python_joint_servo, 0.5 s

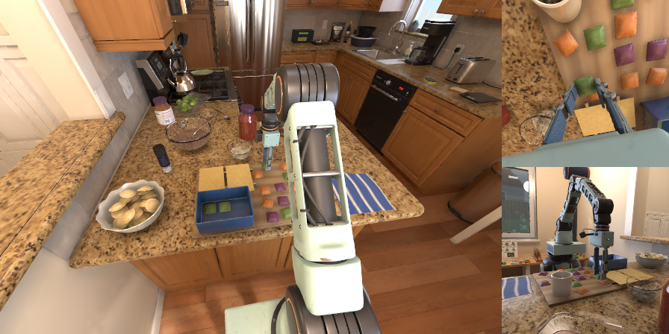R joints 4 44 -2 78 2 57 84, 619 -51 985, 1 0 -100, -100 0 -1, 42. Torso joints 412. Base. Camera 2 121 1554, 72 -12 -68, -16 -99 0
arm.servo_j([0.061, 0.764, -0.041, 1.370, 0.035, 0.999, 1.457])
arm.gripper.move(0.042)
torso.move(0.412)
base.move(0.000, 0.000, 0.000)

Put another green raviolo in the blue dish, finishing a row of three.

arm.servo_j([-0.057, 0.426, -0.046, 1.815, 0.028, 0.801, 1.565])
arm.gripper.move(0.041)
